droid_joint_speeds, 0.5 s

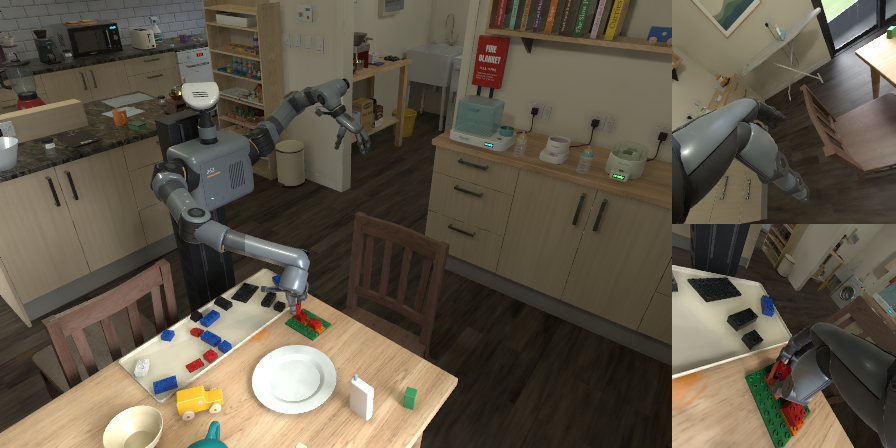R joints 76 37 -80 52 129 -85 -102, 608 -141 76, -2 0 -100, -58 82 1, 25, tips 16 24 123, 25 66 125, 6 66 124, -13 42 57. L joints 97 125 -70 115 -81 78 -151, 432 378 432, 1 0 -100, -97 -26 -1, 96, tips 17 13 122, 29 -106 123, 6 -107 125, -18 -107 121. Torso joints 608. Base. Camera 1451 -943 1106, -54 66 -52, 77 64 0

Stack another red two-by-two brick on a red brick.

[0.00, -0.06, -0.01, -0.15, 0.04, 0.60, 0.76, 0.89, 0.000, 0.000, 0.000, 0.000, 0.000, 0.000, 0.000, 0.000, 0.000, 0.000, 0.000, 0.000, 0.00, 0.00, 0.00, 0.00, 0.00, 0.00, 0.00, 0.00, 0.000, 0.000, 0.000, 0.000, 0.000, 0.000, 0.000, 0.000, 0.000, 0.000, 0.000, 0.000, 0.001, 0.000, 0.000, 0.000]
